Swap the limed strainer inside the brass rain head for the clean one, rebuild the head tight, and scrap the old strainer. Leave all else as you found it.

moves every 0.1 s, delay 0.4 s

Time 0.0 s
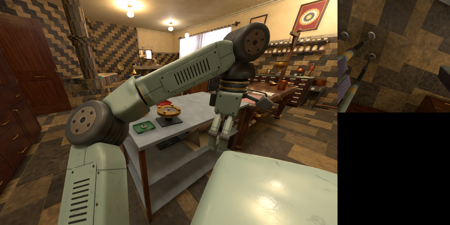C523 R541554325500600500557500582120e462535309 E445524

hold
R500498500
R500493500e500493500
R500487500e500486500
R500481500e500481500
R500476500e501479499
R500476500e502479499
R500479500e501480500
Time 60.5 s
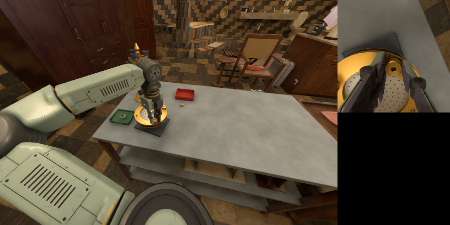C543 R483604346499600501441500419023e421550281 E497544

R501501500500478500500
hold
hold
R501501500500501500510
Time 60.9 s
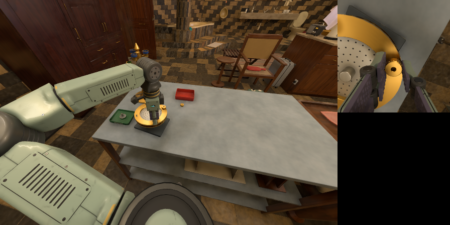C543 R483604346499600500527500404023e422548280 E497544

hold
hold
hold
R499500500500504500500
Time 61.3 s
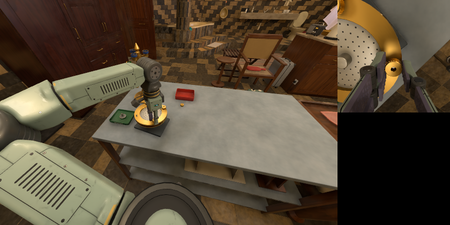C543 R483604346499600500545500411023e422546280 E497544

R499500500500525500500
R500499500500547500500
R501499500499557500500
R500500500499558500500
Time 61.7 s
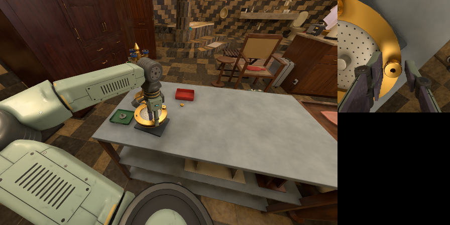C543 R483605346499600500545500411033e422546280 E497544

R500500501500559500500e495526509
R500500500500559500500e497515505
R500501500500559500500e499505501
R500500500500558500500e500499499
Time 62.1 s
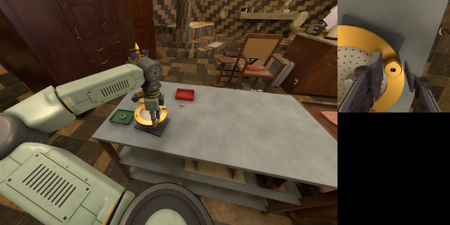C543 R483604346499600500487500401033e421553282 E497544

R500500500500559500500e500501500
R500500500500559500500e500499499
R500500500500558500500e500501500
R500500500500558500500e500499499
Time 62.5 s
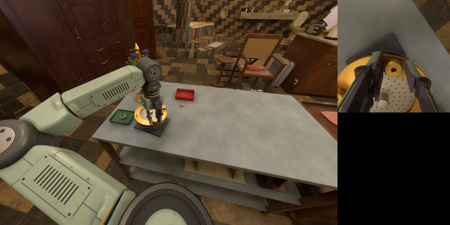C543 R483605346499600500414500449033e419559284 E497544

R500500500500560500500e500501500
R500500500500559500500e500500500
R500500500500558500500e500501501
R500500500500559500500e500500500
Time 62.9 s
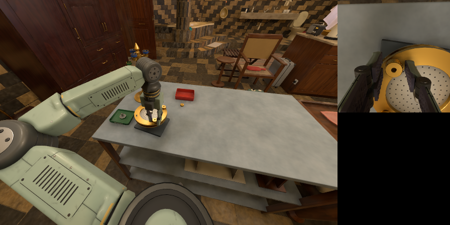C543 R483604346500600501406500534033e419559284 E497544

R500500500500560500500e501500501
R500500500500559500500e501498500
R500500500500559500500e500500500
R500500500500559500500e501499501
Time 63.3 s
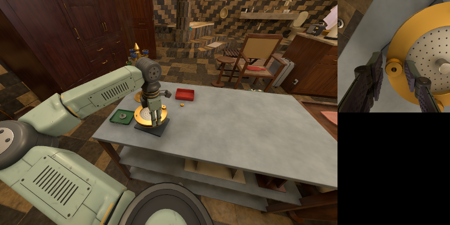C543 R483605346500600501468500595033e419560284 E497544

R500500500499559500500e501501503
R500500500500555500467e501501502
R500500500500535500500
R500500500500512500500
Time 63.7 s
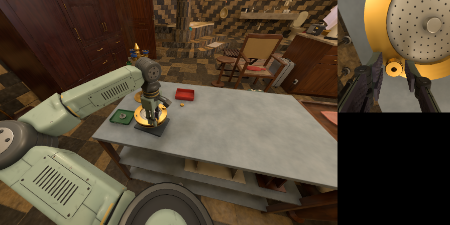C543 R483604346501600500555499584033e419559284 E497544

hold
hold
hold
hold
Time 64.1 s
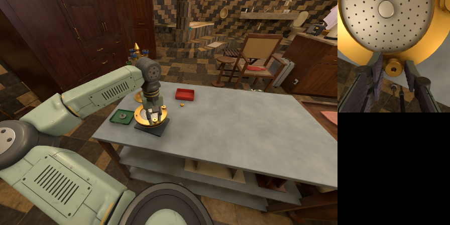C543 R483604346500600500597500525030e419560285 E497544

hold
R500500500500496500500
R500500500500475500500
R500500500500453500500e503478491
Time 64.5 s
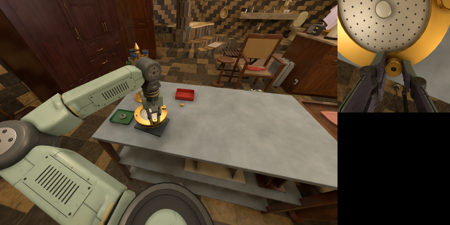C543 R483604346501600500597500524023e419560285 E497544

R500500500500443500500
R500500500500440500500
R500500500500441500500e502491496
R500500500500442500500e500499499
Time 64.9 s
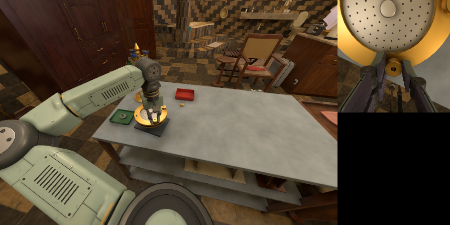C543 R483604346501600500592500539023e419559284 E497544

R500500499500441500500e500500500
R500501499500441500500e500502501
R500501499500442500500e500500500
R500501499500442500500e500502501
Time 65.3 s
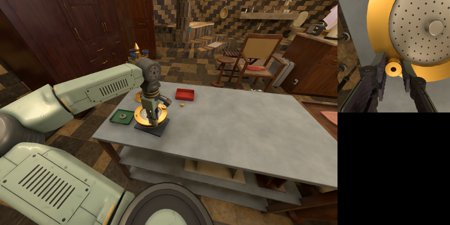C543 R483604346501600500528499596023e421550281 E497544

R500501499500440500500e500500500
R500501499500441500500e500502501
R500501499500440500500e501497499
R500501499500442500500e501499500
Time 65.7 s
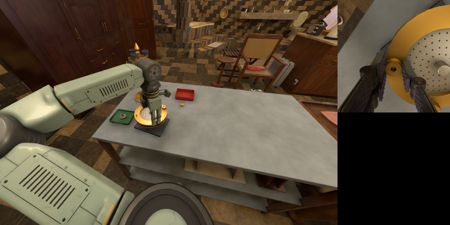C543 R483604346500600501444500583023e421550280 E497544

R501501499500442500500e500501501
R501501499500440500500e500500501
R501501499500442500500e499503502
R501501499500441500500e500500501
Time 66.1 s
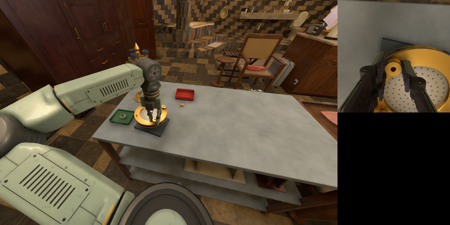C543 R483604346500600501400500506023e421549280 E497544

R501501500500441499500e500502501
R501501500500442499500e501497499
R501501500500441500500e504488496
R501501500500444500500e502494499
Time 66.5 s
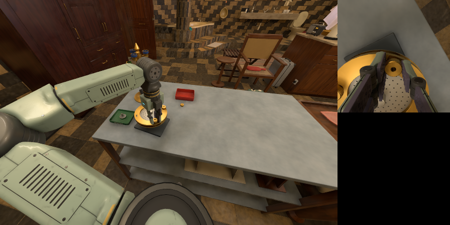C543 R483604346499600501433500426023e421550281 E497544

R501501500500465500500
R501501500500487500500
hold
hold
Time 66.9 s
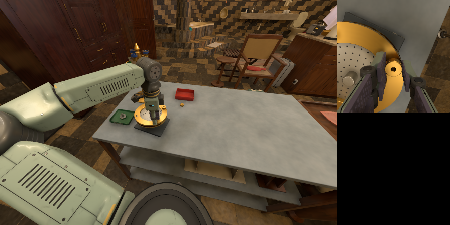C543 R483604346499600500515500401023e422547280 E497544

R500501500500501500510
hold
hold
hold
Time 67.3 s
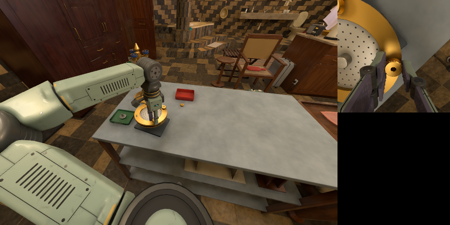C543 R483604346499600500545500411023e422547280 E497544

R500500500500504500500e498506502
R500500500500525500500
R500500500500547500500
R500499500500556500500
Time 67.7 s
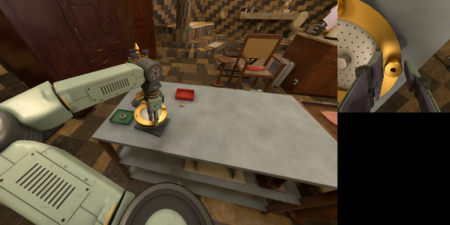C543 R483605346499600500545500411033e422547280 E497544

R500499500500559500500e496526510
R500500500499559500500e498517507
R500501501499559500500e500505503
R500500500500559500500e500499500
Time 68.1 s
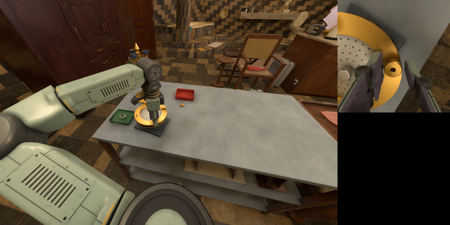C543 R483605346499600500509500400033e421552282 E497544

R500500500500560500500e499500499
R500500500500559500500e500499499
R500500500500559500500e500500499
R500500500500559500500e499501499
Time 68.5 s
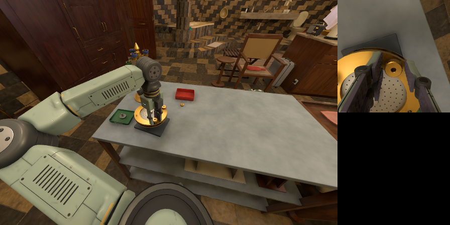C543 R483604346500600500429500430033e420559284 E497544

R500500500500559500500e499502500
R500500500500560500500e500500500
R500500500500558500500e500500500
R500500500500558500500e500500500
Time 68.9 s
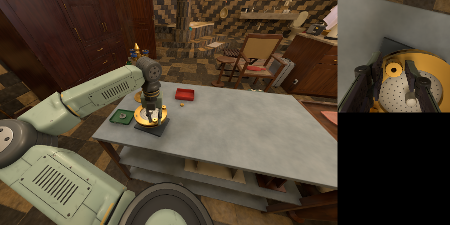C543 R483604346500600500401500513033e419559284 E497544

R500500500500559500500e500500500
R500500500500558500500e500500500
R500500500500560500500e501500501
R500500500499560500500e500500501
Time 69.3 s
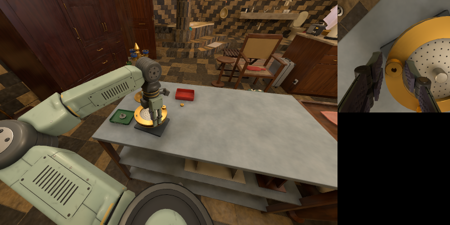C543 R483604346500600500448500585033e419559284 E497544

R500500500499560500500e501500502
R500500500500560500500e500500500
R500500500500555500467e500498499
R500500500500534500500
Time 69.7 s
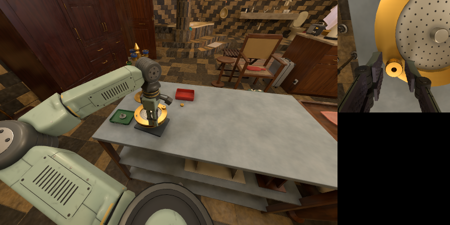C543 R483604346500600500534500594033e419559284 E497544

R500500500500512500500
hold
R500500500
hold
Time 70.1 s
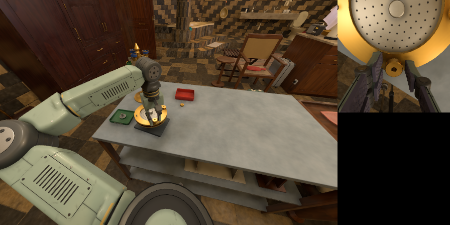C543 R483604346500600500594500534033e419559284 E497544

hold
hold
R500500500500496500500
R500500500500475500500
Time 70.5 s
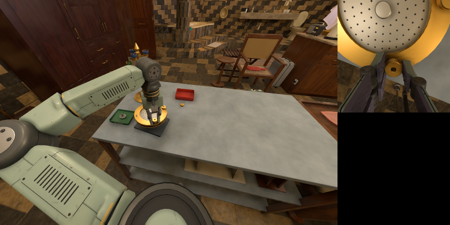C543 R483604346500600500597500523023e419559284 E497544

R500500500500452500500
R500500500500443500500e505475490
R500500499500441500500e505478491
R500500499500440500500e502491496
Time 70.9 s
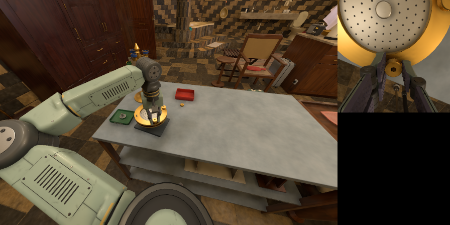C543 R483604346500600500597500526023e419559284 E497544

R500500499500441500500e499501500
R500500499500442500500e500499499
R500500499500441500500e499502500
R500500499500441500500e500501500
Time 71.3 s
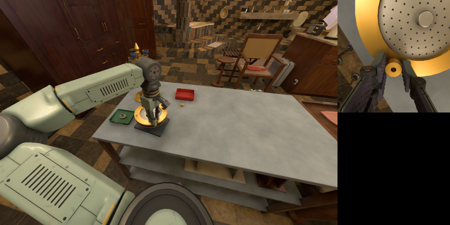C543 R483604346500600500549500587022e421550281 E497544

R500500499500440500500e500502501
R500500499500440500500e501497499
R501500499500442500500e500499500
R501500499500440500500e500501501
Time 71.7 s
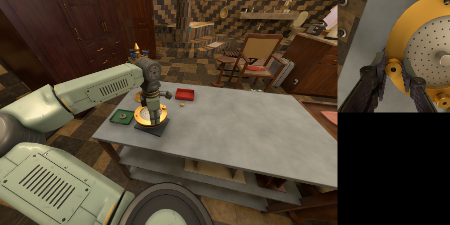C543 R483604346500600500463500593022e421550281 E497544

R501500499500441500500e501500501
R501500499500441500500e500503502
R500500500500441500500e501499501
R501500500500441500500e500501502
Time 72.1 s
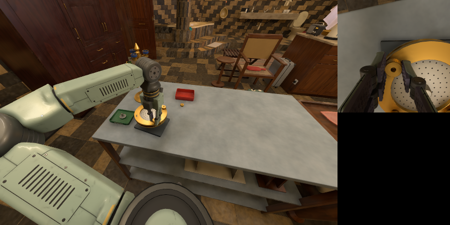C543 R483604346500600501404500529022e421550281 E497544

R501500500500440500500e500501501
R501500500500440500500e500502502
R501501500500441500500
R500501500500440500500e502494498
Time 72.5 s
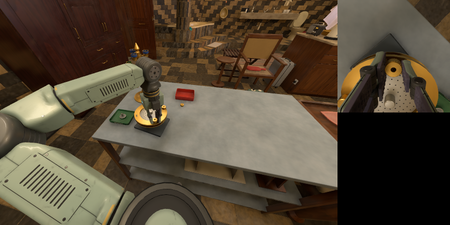C543 R483604346500600500417500444022e421550281 E497544

R500501500500446500500e502497500
R500501500500466500500
R500501500500488500500
hold
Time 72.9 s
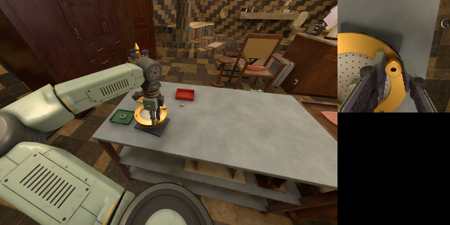C543 R483604346500600500494500400022e422548280 E497544

hold
R500501500500501500510
hold
hold
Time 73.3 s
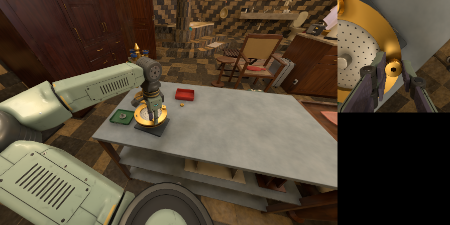C543 R483604346500600500545500411022e422547280 E497544

hold
hold
hold
R500499500500513500500
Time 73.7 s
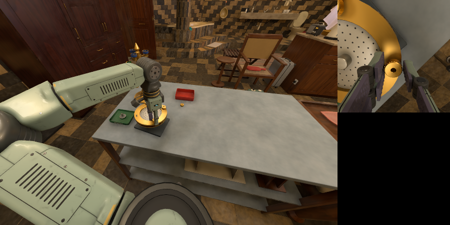C543 R483604346500600500545500411031e422547280 E497544

R500499500500537500500
R500500500500554500500e494526510
R500500500500559500500
R500500500500558500500
R500500500500559500500e499511505
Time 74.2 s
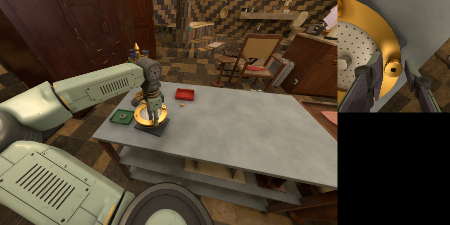C543 R483604346500600500537500407033e422548280 E497544

R501500500500559500500e500505503
R500500500500558501500e501497500
R500500500500560500500e500500500
R500500500500559500500e500499499
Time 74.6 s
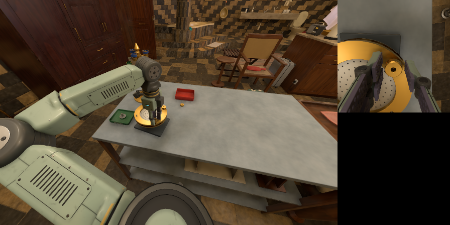C543 R483604346500600500455500411033e419558284 E497544

R500500500500559500500e499503500
R500500500500558500500e500499499
R500500500500560500500e500501500
R500500500500560500500e500499499
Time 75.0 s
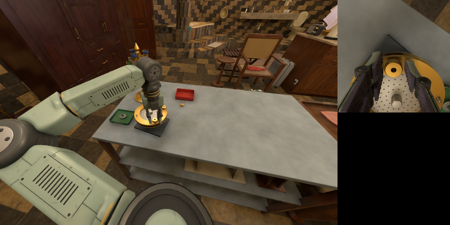C543 R483604346500600500402500479033e419559284 E497544

R500500500500559500500e500501501
R500500500500559500500e500499500
R500500500500559500500e500502501
R500500500500559500500e500499499
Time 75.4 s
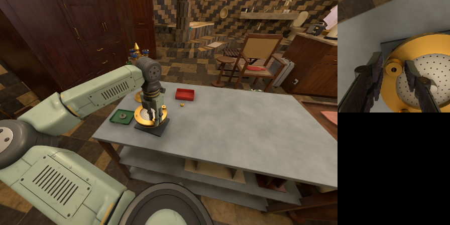C543 R483604346500600501423500564033e419559284 E497544

R500500500500559500500e500502501
R500500500500558500500e501499501
R500500500499558500500e501500502
R500500500500559500500e501498500
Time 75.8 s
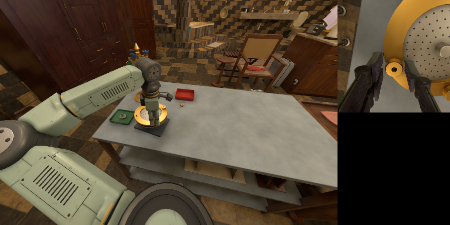C543 R483604346500600500502500600033e419560284 E497544

R500500500500547500467e501496499
R500500500500522500500
hold
hold
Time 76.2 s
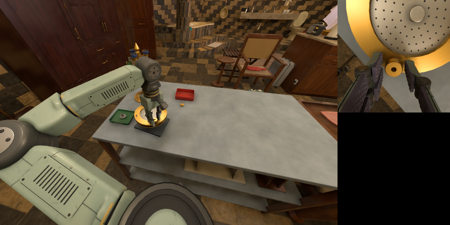C543 R483604346500600500579500562033e419559284 E497544

R500500500
hold
hold
hold
